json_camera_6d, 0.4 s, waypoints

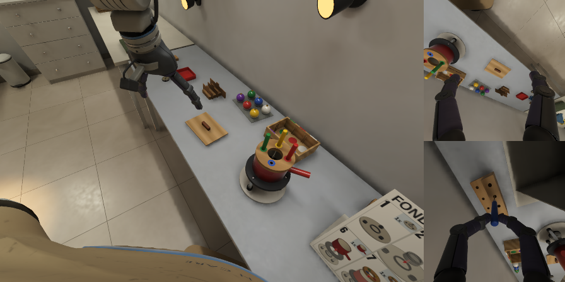R 609 201 465, -2 49 87, -99 12 -9, 9, tips 0 -13 145, 0 13 146. L -102 -104 436, 8 43 90, -95 -24 20, 126, tips 0 74 146, 0 -74 147. Base. Camera 1464, 0 -63 -77
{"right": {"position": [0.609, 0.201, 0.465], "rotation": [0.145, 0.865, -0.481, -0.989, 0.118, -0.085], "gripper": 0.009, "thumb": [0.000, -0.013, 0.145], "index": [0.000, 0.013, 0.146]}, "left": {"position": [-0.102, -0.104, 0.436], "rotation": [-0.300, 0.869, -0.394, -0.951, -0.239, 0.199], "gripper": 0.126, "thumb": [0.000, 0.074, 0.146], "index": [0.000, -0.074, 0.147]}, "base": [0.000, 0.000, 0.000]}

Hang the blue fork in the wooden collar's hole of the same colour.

{"right": {"position": [0.592, 0.140, 0.413], "rotation": [0.211, 0.852, -0.479, -0.977, 0.164, -0.137], "gripper": 0.000, "thumb": [0.000, -0.001, 0.140], "index": [0.000, -0.006, 0.138]}, "left": {"position": [-0.103, -0.103, 0.436], "rotation": [-0.300, 0.869, -0.394, -0.951, -0.238, 0.199], "gripper": 0.126, "thumb": [0.000, 0.075, 0.146], "index": [0.000, -0.074, 0.147]}, "base": [0.000, 0.000, 0.000]}
